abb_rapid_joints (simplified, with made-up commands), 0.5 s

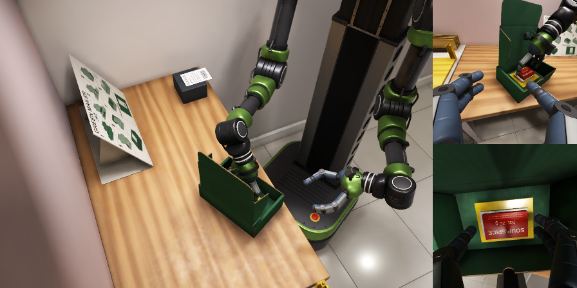R joints -16 15 88 36 -84 106, 575 -21 69, 14 -1 -99, -2 -100 0, 98, tips 0 -58 145, 12 57 147, -12 57 147. L joints 28 -8 107 78 -111 17, 492 186 168, 73 -60 -32, -64 -77 1, 72, tips 0 45 145, 12 -44 147, -12 -44 147. Torso joints 658. Base. Camera 1113 364 1158, -46 -41 -79, -66 75 -1
T_ROB_R: MoveAbsJ [-15.8,15.4,88.0,35.8,-83.9,106.1], v10, fine, tool0;
T_ROB_R: g_MoveTo 98.3;
T_ROB_R: Set_thumb [0.0,-58.3,145.4];
T_ROB_R: Set_index [11.5,57.1,146.6];
T_ROB_R: Set_middle [-11.5,57.2,146.5];
T_ROB_L: MoveAbsJ [27.9,-7.8,106.8,78.3,-110.5,17.2], v10, fine, tool0;
T_ROB_L: g_MoveTo 72.2;
T_ROB_L: Set_thumb [0.0,45.4,145.4];
T_ROB_L: Set_index [11.5,-44.0,146.8];
T_ROB_L: Set_middle [-11.5,-43.7,146.6];
Set_torso [658.3];
Set_base [0.0,0.0,0.0];

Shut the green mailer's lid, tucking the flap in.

T_ROB_R: MoveAbsJ [-15.8,15.4,89.9,35.7,-85.5,107.3], v20, fine, tool0;
T_ROB_R: g_MoveTo 98.8;
T_ROB_R: Set_thumb [0.0,-59.4,145.3];
T_ROB_R: Set_index [11.5,57.3,146.5];
T_ROB_R: Set_middle [-11.5,57.4,146.5];
T_ROB_L: g_MoveTo 72.6;
T_ROB_L: Set_thumb [0.0,45.2,145.4];
T_ROB_L: Set_index [11.5,-43.9,146.9];
